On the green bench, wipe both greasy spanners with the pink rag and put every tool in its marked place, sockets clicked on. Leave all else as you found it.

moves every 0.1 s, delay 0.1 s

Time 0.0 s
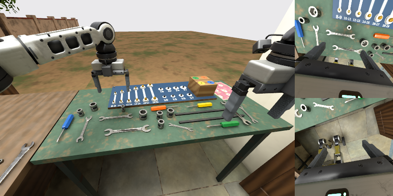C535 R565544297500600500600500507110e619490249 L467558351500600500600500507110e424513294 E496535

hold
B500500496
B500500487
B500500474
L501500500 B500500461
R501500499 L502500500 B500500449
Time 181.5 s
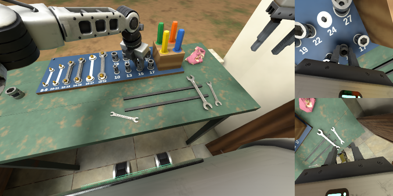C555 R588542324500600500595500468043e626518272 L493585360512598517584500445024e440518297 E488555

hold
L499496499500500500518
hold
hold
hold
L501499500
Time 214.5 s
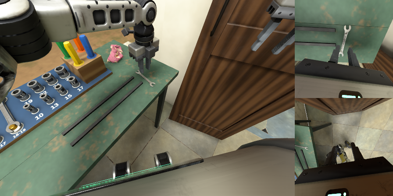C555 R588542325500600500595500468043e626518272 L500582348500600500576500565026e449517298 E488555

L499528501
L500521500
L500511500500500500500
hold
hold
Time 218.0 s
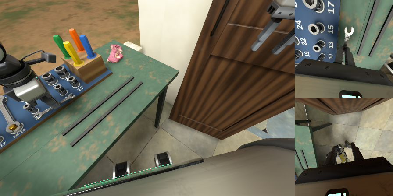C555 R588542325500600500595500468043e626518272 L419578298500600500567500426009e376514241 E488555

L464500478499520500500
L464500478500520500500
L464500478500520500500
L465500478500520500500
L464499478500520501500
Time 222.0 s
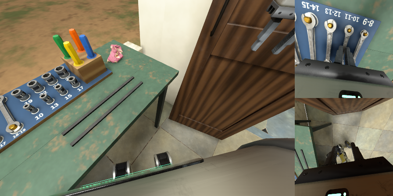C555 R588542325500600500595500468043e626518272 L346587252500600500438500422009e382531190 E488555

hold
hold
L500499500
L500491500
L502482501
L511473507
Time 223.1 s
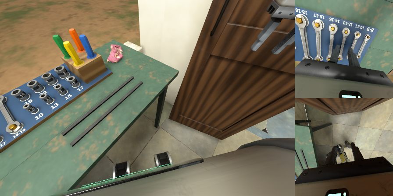C555 R588541325500600500595500468043e626518273 L361569262499600500438500422027e379530195 E488555

L538477524e491490522
L537478523
L529482518
L519488512
L509494506
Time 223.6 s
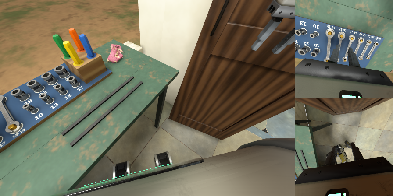C555 R588541325500600500595500468043e626518273 L379557273499600500438500422027e376525205 E488555

L503498502
hold
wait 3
L499501500
hold
hold
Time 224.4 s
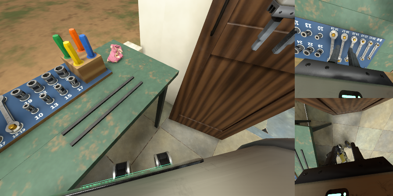C555 R588541325500600500595500468043e626518273 L380556274500600500438500422027e376524205 E488555

hold
E507499
E529496
E561492
E595488
E621485
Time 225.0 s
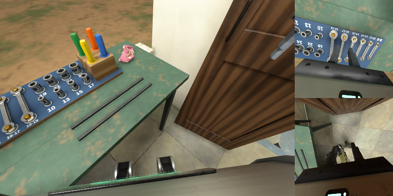C553 R605542305500600500586500449043e632518246 L391557297500600500423500436027e373525231 E500554

E637484
E638484
E626485
E601488
E566492
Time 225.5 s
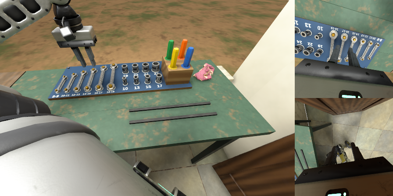C549 R628543222500600500535500406043e611520159 L458559352500600500400500500027e402526312 E539549

hold
hold
hold
hold
hold
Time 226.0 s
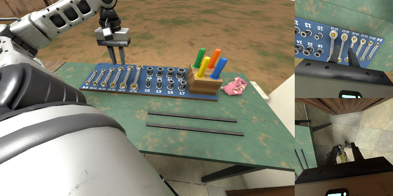C548 R626543207500600500523500403043e602520147 L473559356500600500401500512027e412527324 E546548

hold
hold
hold
hold
hold
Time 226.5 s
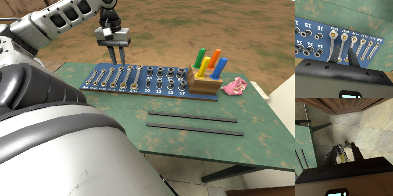C548 R626543207500600500523500403043e602520147 L473559356500600500401500512027e412527324 E546548

hold
hold
hold
hold
hold
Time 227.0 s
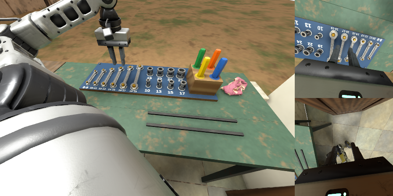C548 R626543207500600500523500403043e602520147 L473559356500600500401500512027e412527324 E546548

done
